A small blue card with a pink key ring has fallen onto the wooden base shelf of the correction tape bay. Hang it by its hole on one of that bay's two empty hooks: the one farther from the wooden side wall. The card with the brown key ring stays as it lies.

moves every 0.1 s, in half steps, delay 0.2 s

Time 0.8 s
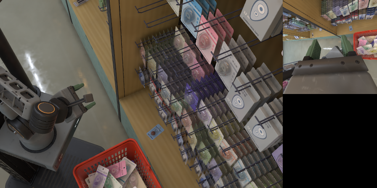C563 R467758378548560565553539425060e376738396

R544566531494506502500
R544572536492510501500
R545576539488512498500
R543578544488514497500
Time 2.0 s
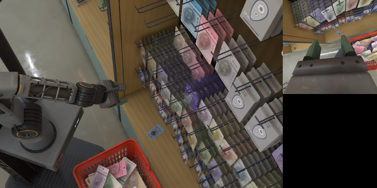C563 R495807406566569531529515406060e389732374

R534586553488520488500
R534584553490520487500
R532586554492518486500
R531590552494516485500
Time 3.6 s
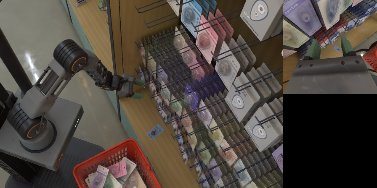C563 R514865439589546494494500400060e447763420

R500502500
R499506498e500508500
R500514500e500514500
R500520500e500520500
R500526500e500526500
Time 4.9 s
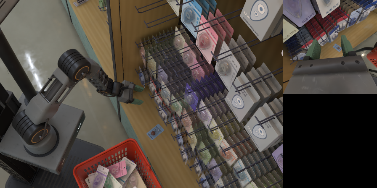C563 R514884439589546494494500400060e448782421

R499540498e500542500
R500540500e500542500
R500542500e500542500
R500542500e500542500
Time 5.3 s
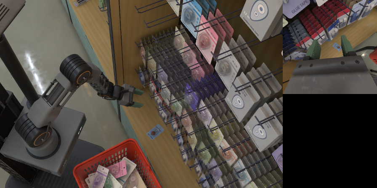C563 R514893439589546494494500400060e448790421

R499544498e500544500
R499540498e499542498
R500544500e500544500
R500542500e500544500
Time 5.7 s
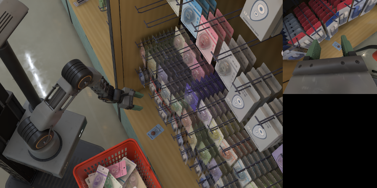C563 R514902439589546495494500400060e448799421

R500546500e501546502
R500542500e500544500
R500542500e500542500
R500540500e500540500
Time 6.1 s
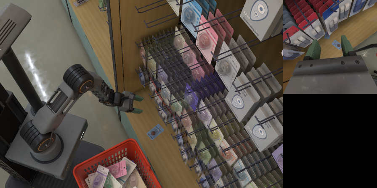C563 R514912439589546495494500400060e448809421

R500540500e500540500
R500538500e500540500
R500540500e500542500
R500540500e500540500
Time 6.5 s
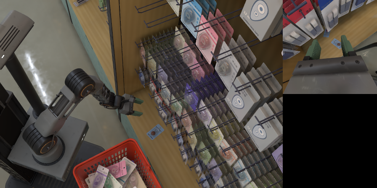C563 R514920439589546495494500400060e448817421

R500540500e500540500
R500540500e500540500
R500538500e500540500
R500538500e500540500
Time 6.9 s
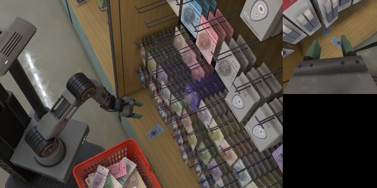C563 R514928439589546495494500400060e448826421

R500538500e499540498
R500544500e500544500
R499546498e500546500
R499544498e500546500
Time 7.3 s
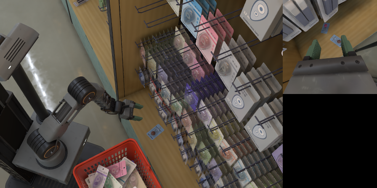C563 R514937439589546495494500400060e448834421

R500542500e500542500
R500542500e500542500
R500542500e500542500
R500540500e500542500
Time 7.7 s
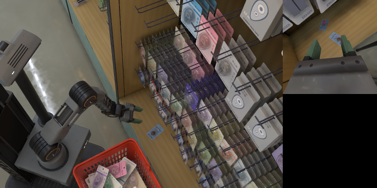C563 R514946439589546495494500400060e448844421

R500542500e500544500
R500542500e500544500
R500542500e500544500
R500540500e500542500
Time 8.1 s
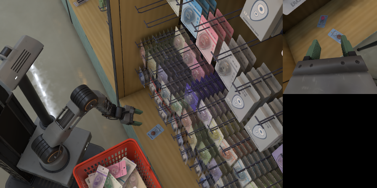C563 R514955439589546495494500400060e448853421

R500536500e499538498
R500530500e496532495
R500524500e497526497
R500516500e499518498
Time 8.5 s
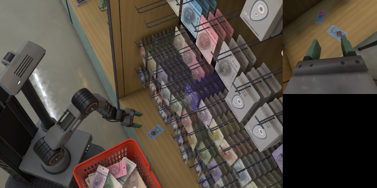C563 R514963439589546495494500400060e448860421

R500508500e500510500
hold
hold
hold
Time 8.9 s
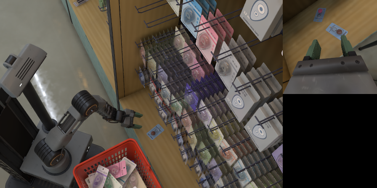C563 R514965439589546494494500400060e447863420

hold
R514512507
R531524517499502498500
R553540527499506498500
R567548534500508500500
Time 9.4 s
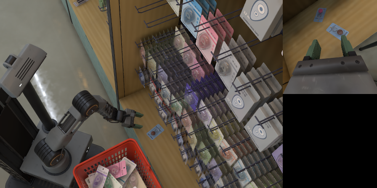C563 R517967440589545494493500400060e449866422

R575550537500508500500
R574542535500508500500
R569532529500506500500
R562518521500504500500
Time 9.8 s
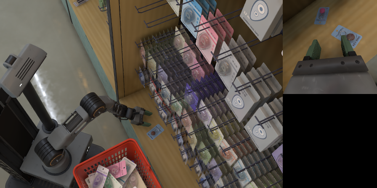C563 R532977448589545488487500401060e456881425

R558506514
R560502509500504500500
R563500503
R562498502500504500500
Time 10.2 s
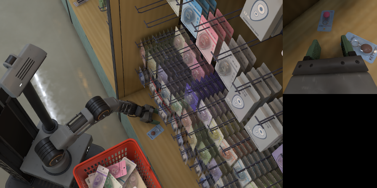C563 R545979451588545485484500401060e461890425

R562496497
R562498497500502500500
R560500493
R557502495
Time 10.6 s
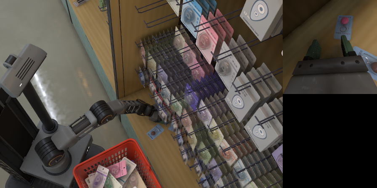C563 R559979450588545483481499402060e465899423

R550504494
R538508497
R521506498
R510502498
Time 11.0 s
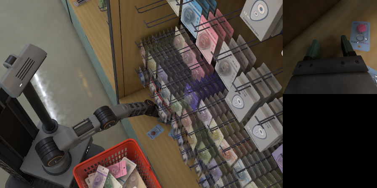C563 R569980449588545483481499402060e467908420

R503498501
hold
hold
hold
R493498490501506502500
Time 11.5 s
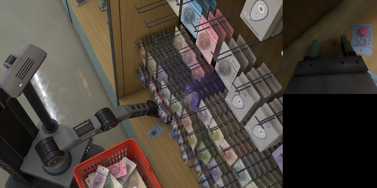C563 R570980449588545483481499402060e467910420

R484496479501514502500
R476494465502520504500
R472496455502524504500
R473496448501526502500
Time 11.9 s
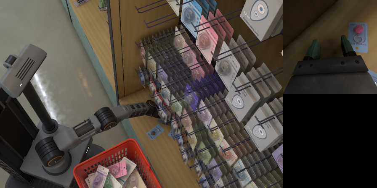C563 R567980445585547476473500404060e467906420

R477500447501526502500
R490498446501522502500
R502500445499518503500
R519500453500512500500
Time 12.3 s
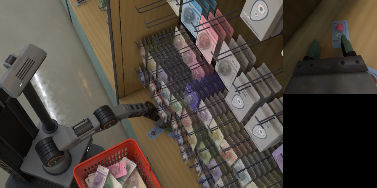C563 R563979434579548462457500410060e468901418

R531502460500506500500
R532506473500500500500
R527508482
R518506492500498500500
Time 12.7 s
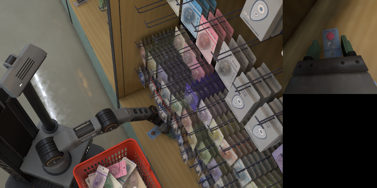C563 R569980425577548458452500412060e470904414

R509502496
hold
hold
hold
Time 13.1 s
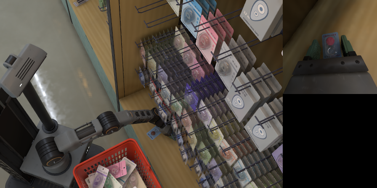C563 R570981424577548459453500412060e471906413

R500500500500500500467
hold
hold
hold
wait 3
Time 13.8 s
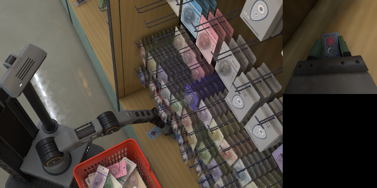C563 R570981424577548459453500412036e471906413

hold
R500496500500500500495
R500492500
R494490507500498500500
R482494523500496500500
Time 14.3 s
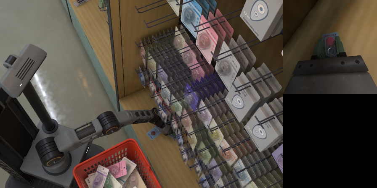C563 R570980424577548459453500412031e471906413

R469498540501492502500
R461500550501490502500
R456500554500490500500
R452500551500490500500
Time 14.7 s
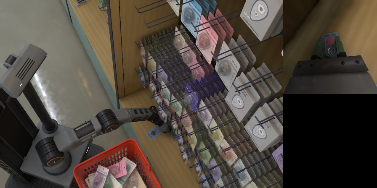C563 R565979432579549463458500409031e469901417

R449500548500490500500
R446500545502490499500
R442500538500490500500
R440498533499490498500
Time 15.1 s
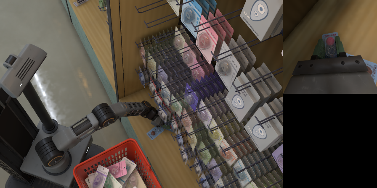C563 R554979442582549469464500407031e464896422

R438500527499490498500
R433502520500490500500
R432498514500490500500
R432498510500490500500
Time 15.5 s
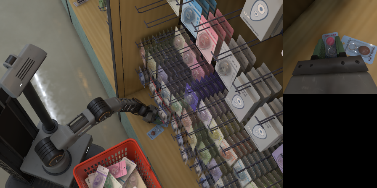C563 R543979448584548474471500404031e459888426

R428498505501492502500
R428500499501494502500
R436500497500496500500
R448504496498496501500
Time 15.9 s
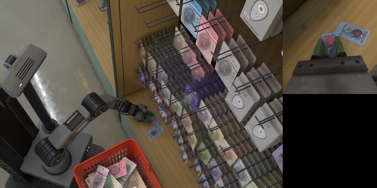C563 R528979450585548480477501403031e453881429

R468504496
R487506499
R496506500
R500506500
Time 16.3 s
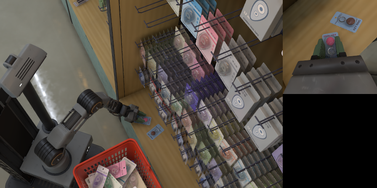C563 R518979450586548482480500402031e450879431

hold
hold
hold
R500498500500500500539
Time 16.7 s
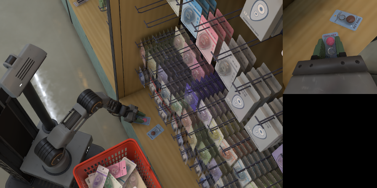C563 R518980450586548482480500402031e450880431

hold
hold
hold
hold
hold
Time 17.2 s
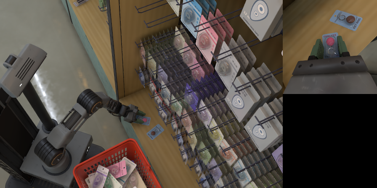C563 R518980450586548482480500402050e450879431

hold
hold
R500500500498498501500
R499496503494492502500
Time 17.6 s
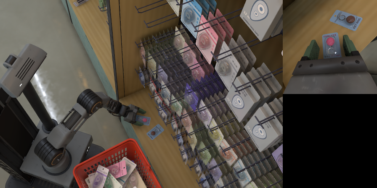C563 R518980450586548482480500402070e450879431

R499492503489484505500
R498490505483476505500
R499490507481472506500
R497490508479468507500
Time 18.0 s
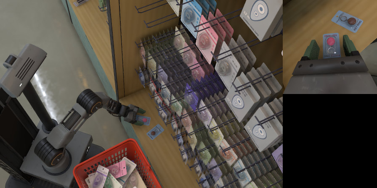C563 R518979450586550487490492401070e450877430

R497492508477468508500
R495494509477468508500
R494494507477468508500
R496494506480468509500
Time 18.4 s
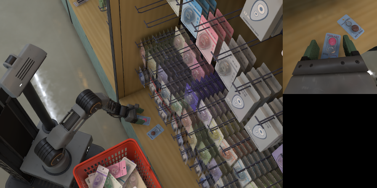C563 R517977452585553499514476404070e450873427

R496496506478468510500
R496498506477468508500
R495498504479468507500
R495498504480468509500
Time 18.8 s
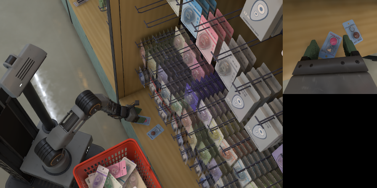C563 R516976453580559509537462415070e450870424

R495496504480468509500
R495498504479468507500
R494500502479468507500
R494500502480468509500
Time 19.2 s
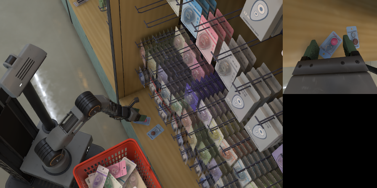C563 R515976454572566518560452436070e451867421

R496500502480468509500
R496502502480466509500
R496502502479466507500
R496502500479468507500
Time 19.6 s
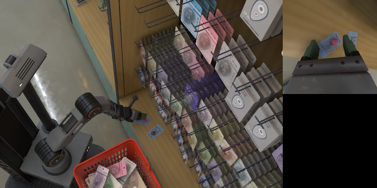C563 R514976455564573524574449457070e451865418

R496502500482468508500
R496502500482466508500
R495502498482466508500
R495502498482466508500
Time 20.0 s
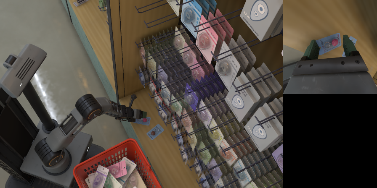C563 R513977455554580527584449484070e452863415

R497504497482466508500
R497504499481466506500
R497504497481466506500
R495504498482466508500
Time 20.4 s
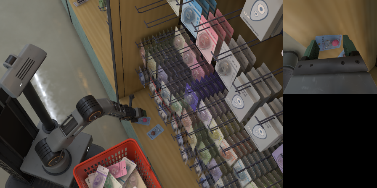C563 R512978454542586527587453513070e453863414

R497504497483466507500
R496504495483466507500
R496504495483464507500
R496504495483464505500
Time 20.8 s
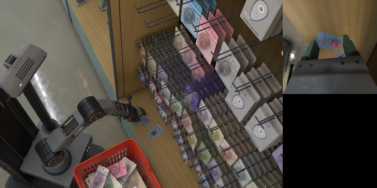C563 R511979453529592525582462543070e454864413

R498504494485464505500
R498504496485464505500
R498506496485466506500
R499506494483466507500
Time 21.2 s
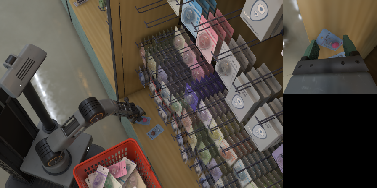C563 R511979452521596521570471565070e456865413

R501506493483464507500
R502506495485464505500
R504508494485464506500
R507510495485466506500
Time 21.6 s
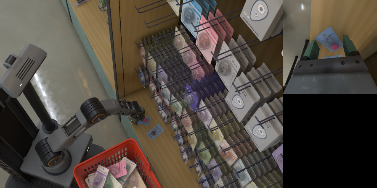C563 R511981451512598513552482584070e457868413

R511512495486466508490
R515514495484466509500
R518512497488474507500
R513510499492482506500
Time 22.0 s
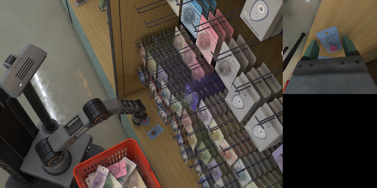C563 R513983450504600505529495595070e460874415

R509506500495490504500
R504504500496494502500
hold
R501500502
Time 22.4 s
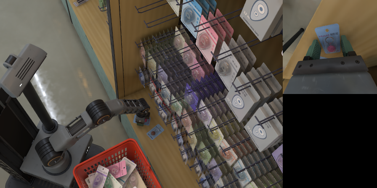C563 R515985450500600500520500598060e462878416

hold
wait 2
R500498500500500500467
hold
hold
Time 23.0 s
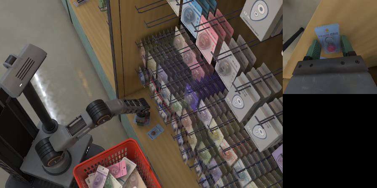C563 R515985450500600500520500598060e462878416

hold
hold
hold
hold
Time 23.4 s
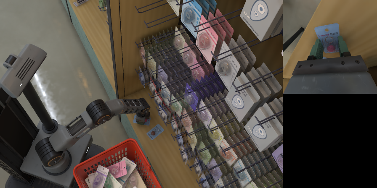C563 R515985450500600500520500598035e462878416

hold
R500496500500500500495
R500486500
R496476500504502500500
R488468498508508499500
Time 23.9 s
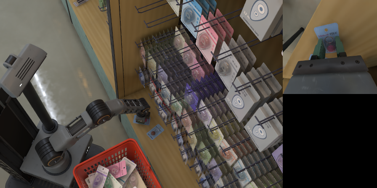C563 R515984450500600500520500598031e462877416

R481460497513512499500
R476446500519518498500
R474434500523522497500
R474426500523524497500
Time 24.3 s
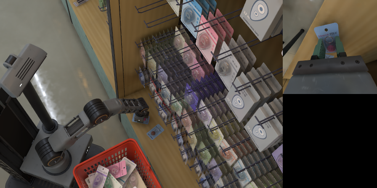C563 R513977450501600507526493596031e458868412

R479420502525526498500
R482416503526526500500
R483410505526528500500
R483410507526528500500
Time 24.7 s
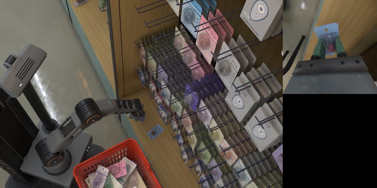C563 R508961450507597524543475587031e449854405

R485410506528528499500
R487410506528526499500
R487410506528526499500
R487410506528526499500
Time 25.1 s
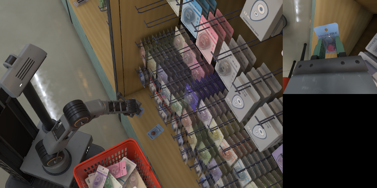C563 R504942452514590540559459570031e437843397

R490412507527526497500
R492410506527526497500
R492410508528526499500
R494410507530524498500
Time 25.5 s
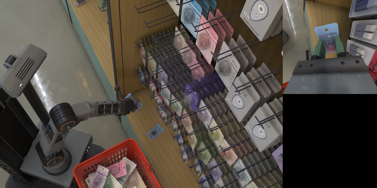C563 R502922453525580554569446548031e425836390

R497410508529524496500
R499408507531524495500
R501408508531524495500
R503408507532524497500
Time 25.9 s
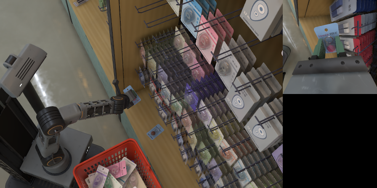C563 R501903454538567564575437522031e414832384

R504408509532522497500
R506410508531522495500
R506410508531522495500
R505408507532522497500
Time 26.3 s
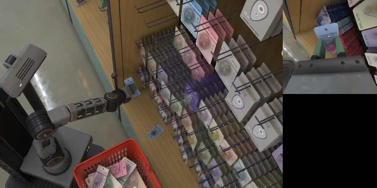C563 R502884456551551570574433494031e406831380

R505406507532522497500
R505410507532522497500
R505408507532522499500
R504408505532522499500
